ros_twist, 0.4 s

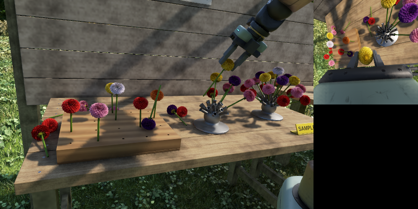R 381 -228 284, 55 -2 -83, -65 -63 -42, 41. Base. Camera 205 537 349, 49 -82 -30, -84 -53 8

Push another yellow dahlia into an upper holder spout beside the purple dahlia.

twist: {linear: {x: -0.109, y: -0.171, z: -0.054}, angular: {x: -0.03, y: 0.04, z: -0.82}}
gripper: {position: 0.038}
cmd_vel: {linear: {x: 0.000, y: 0.000}, angular: {z: 0.000}}
